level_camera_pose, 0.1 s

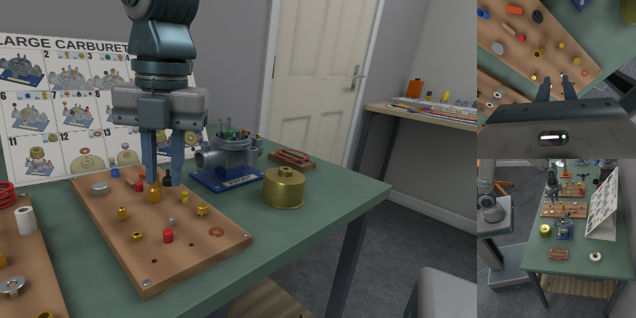R -92 168 356, 0 100 0, 100 0 -3, 24. Camera 243, 3 36 93, 100 -7 0
R477542339500600500600500497024

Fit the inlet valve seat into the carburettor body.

R473547331500600500600500510024
